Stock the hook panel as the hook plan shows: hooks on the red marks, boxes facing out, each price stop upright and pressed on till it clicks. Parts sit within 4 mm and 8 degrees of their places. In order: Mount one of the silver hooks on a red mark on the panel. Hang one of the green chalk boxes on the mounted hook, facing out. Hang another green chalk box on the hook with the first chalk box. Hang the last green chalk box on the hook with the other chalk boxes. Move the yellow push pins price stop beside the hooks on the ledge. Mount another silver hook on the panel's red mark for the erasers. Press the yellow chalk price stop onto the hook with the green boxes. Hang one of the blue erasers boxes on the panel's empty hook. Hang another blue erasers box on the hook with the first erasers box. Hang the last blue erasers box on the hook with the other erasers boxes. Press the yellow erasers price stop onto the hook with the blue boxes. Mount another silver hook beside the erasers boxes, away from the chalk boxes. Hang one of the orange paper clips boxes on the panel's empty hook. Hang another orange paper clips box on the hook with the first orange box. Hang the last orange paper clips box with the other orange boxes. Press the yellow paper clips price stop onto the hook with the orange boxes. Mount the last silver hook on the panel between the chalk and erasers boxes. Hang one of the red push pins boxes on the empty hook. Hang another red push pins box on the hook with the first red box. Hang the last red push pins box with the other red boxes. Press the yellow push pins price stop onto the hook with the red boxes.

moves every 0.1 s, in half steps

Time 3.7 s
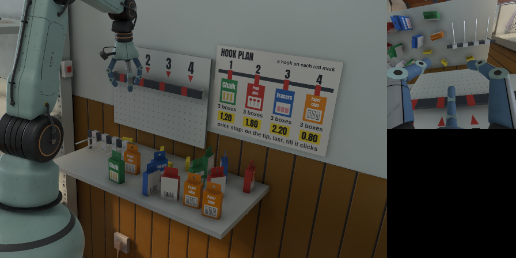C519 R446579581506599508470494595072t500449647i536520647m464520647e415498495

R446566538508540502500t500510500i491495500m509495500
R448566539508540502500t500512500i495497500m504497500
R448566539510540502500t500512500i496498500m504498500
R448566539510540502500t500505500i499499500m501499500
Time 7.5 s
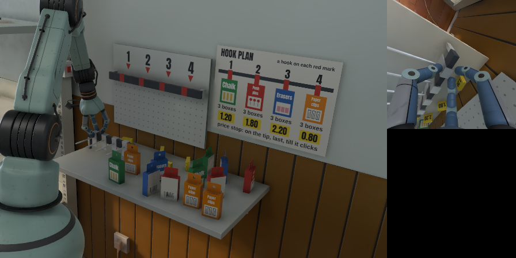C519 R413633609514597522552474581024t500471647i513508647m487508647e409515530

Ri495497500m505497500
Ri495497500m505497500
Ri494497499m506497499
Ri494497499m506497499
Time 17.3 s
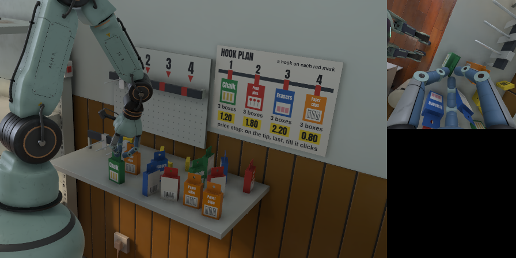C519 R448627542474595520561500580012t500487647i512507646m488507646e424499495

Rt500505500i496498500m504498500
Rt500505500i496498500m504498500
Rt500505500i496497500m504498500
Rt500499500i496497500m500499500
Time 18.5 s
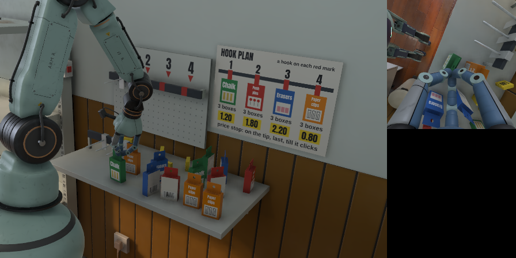C519 R449625543475595520561499580000t500492647i506505646m494505646e423499494

R489446524496500499500
R481426547494500497500
R470418570494500497500
R464420581
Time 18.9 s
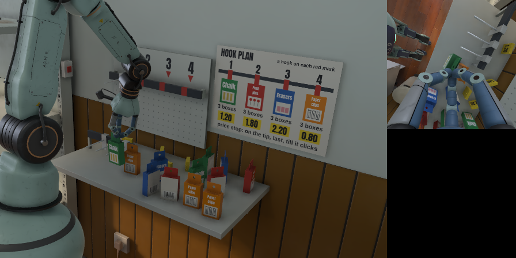C519 R446613550476596518561500579000t500492647i506505646m494505646e416497489

R458424590498496500500
R455430593500494500500
R452436599502494500500
R454442601504494503500
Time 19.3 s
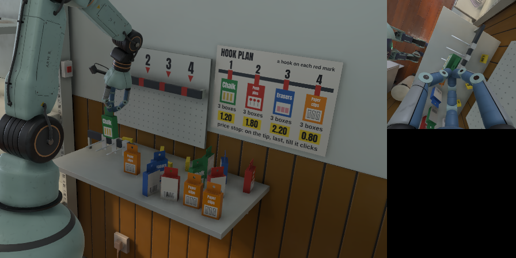C519 R435595572477596515558501581000t500492647i505505646m494505646e416497492

R454444601505494505500
R456448601505494505500
R463456595505494505500
R474468582
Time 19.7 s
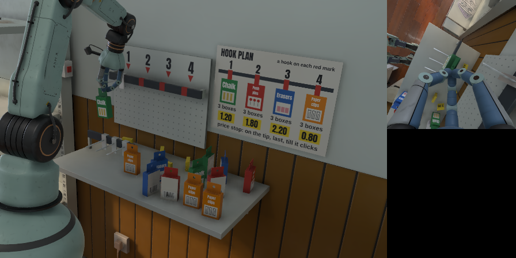C519 R425584593474595516554500584000t500492647i505505646m494505646e417501503

R484480560504498503500
R493492537
R499498516
hold
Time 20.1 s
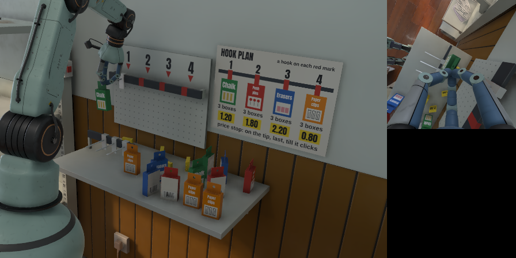C519 R423581602473595517554500584000t500492647i505505646m494505646e418503510

hold
hold
R502500500504500503500
R504500501505500507500
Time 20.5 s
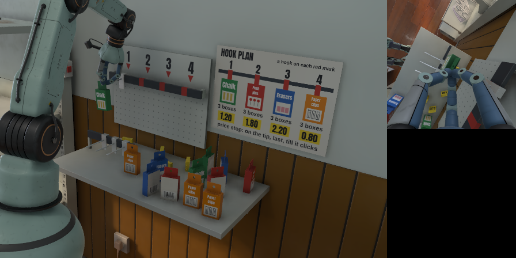C519 R423581603472594518553499584000t500492647i505505646m494505646e418503509

R504500499508498512500
R506500501511496514500
R509498506510498512500
R510500512
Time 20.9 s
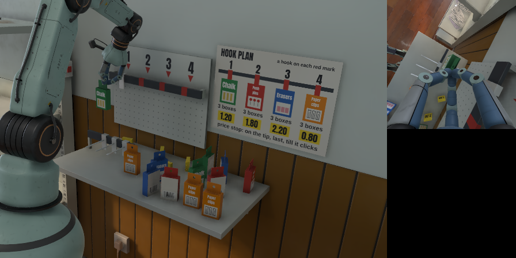C519 R424581603464590524552498585000t500492647i505505646m494505646e420503509

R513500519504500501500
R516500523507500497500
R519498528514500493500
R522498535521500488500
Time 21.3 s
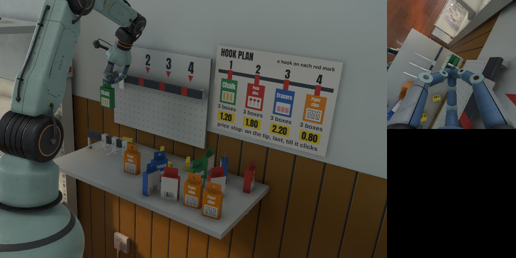C519 R428581608465589529552493585000t500492647i505505646m494505646e421504511

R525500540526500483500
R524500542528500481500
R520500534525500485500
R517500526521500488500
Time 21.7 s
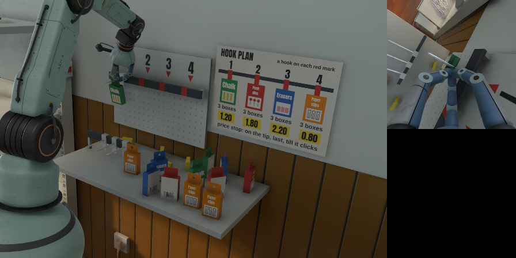C519 R433581617476586545550471582000t500492647i505505646m494505646e421504510

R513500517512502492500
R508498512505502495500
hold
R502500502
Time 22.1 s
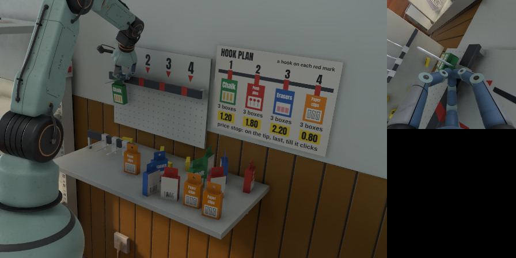C519 R435580620480584550549465580000t500492647i505505646m494505646e421504510

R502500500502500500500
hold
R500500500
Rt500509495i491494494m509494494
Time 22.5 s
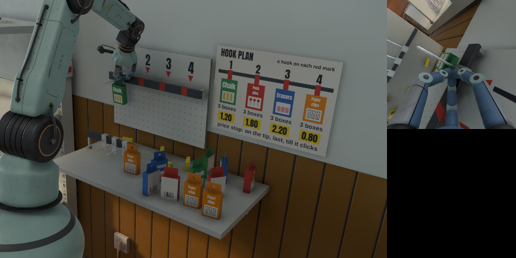C519 R435580620479584550549464580000t500492647i505505646m494505646e421504510

Rt500503498i497498498m503498498
Rt500499500i501500500m499500500
Rt500497500i503501500m497501500
Rt500495500i504502500m496502500
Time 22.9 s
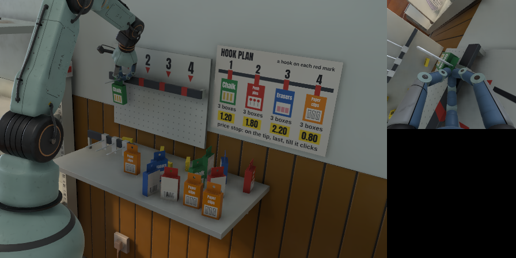C519 R435580620479584551549464579003t500490647i507506646m492505646e421504510

Rt500494499i505502500m494503500
Rt500496500i505501501m493504501
Rm493504502
R502498500m493505502
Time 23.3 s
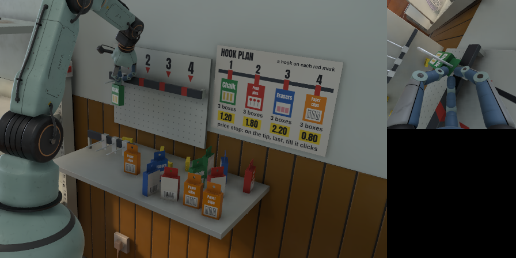C519 R435580620480584551549464579012t500485647i512507647m488506645e421504510

R507490497t500501500m494505502
R512480492m495505502
R516470479498498498500m496506502
R520472461494494497500m500502501
